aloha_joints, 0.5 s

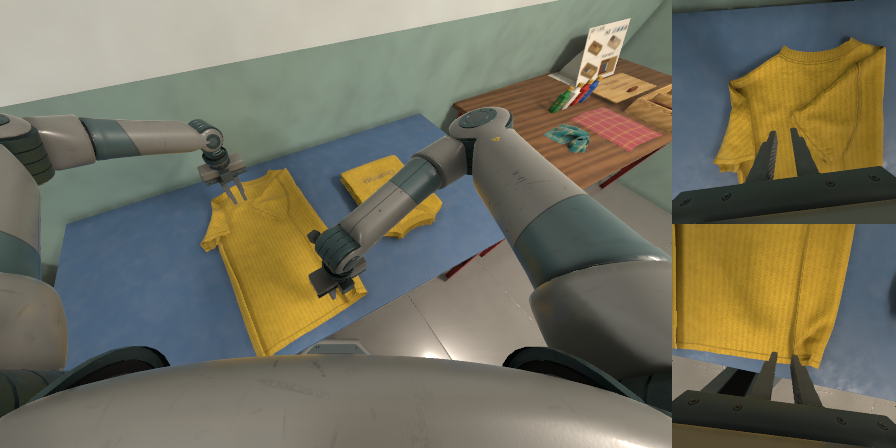R joints 83 8 -117 132 -116 75 -83, 321 -4 84, 0 0 -100, 52 -85 0, 24. L joints 89 44 -116 83 93 -63 70, 660 356 84, 0 0 -100, 52 -85 0, 25. Torso joints 802. Base. Head 0 56. Camera 128 2 714, 56 0 -83, 0 -100 0
[1.555, 0.766, -2.032, 1.444, 1.618, -1.097, 1.222, 0.19, 1.440, 0.148, -2.046, 2.302, -2.016, 1.308, -1.440, 0.19, 0.802, 0.000, 0.000, 0.000, 0.001, 0.978]

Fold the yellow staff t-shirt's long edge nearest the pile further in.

[1.555, 0.766, -2.032, 1.444, 1.618, -1.097, 1.223, 0.19, 1.447, 0.195, -2.062, 2.319, -2.030, 1.295, -1.467, 0.19, 0.802, 0.000, 0.000, 0.000, 0.003, 0.978]
